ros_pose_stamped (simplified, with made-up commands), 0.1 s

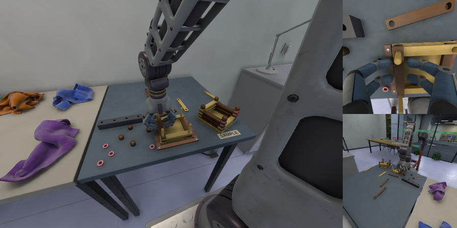R 677 84 27, 0 0 -100, -12 -99 1, 28, tips 18 -22 130, 18 22 130, -18 22 131, -18 -22 130. Base. Head -20 39. Camera 330 161 375, 73 -27 -63, -34 -94 0
pose: {position: {x: 0.6767, y: 0.0840, z: 0.0274}, orientation: {x: 0.998, y: -0.062, z: -0.001, w: 0.003}}
gripper: {position: 0.0276}
thumb: {thumb_x: 0.0185, thumb_y: -0.0221, thumb_z: 0.1304}
index: {index_x: 0.0184, index_y: 0.0215, index_z: 0.1299}
middle: {middle_x: -0.0184, middle_y: 0.0223, middle_z: 0.1306}
ring: {ring_x: -0.0184, ring_y: -0.0223, ring_z: 0.1304}
base: {forward: 0.0000, left: 0.0000, turn_left: 0.000}
head: {pan: -0.350, tilt: 0.679}

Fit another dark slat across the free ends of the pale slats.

pose: {position: {x: 0.6767, y: 0.0840, z: 0.0314}, orientation: {x: 0.998, y: -0.062, z: -0.001, w: 0.003}}
gripper: {position: 0.0379}
thumb: {thumb_x: 0.0185, thumb_y: -0.0281, thumb_z: 0.1304}
index: {index_x: 0.0184, index_y: 0.0285, index_z: 0.1299}
middle: {middle_x: -0.0184, middle_y: 0.0283, middle_z: 0.1306}
ring: {ring_x: -0.0184, ring_y: -0.0283, ring_z: 0.1304}
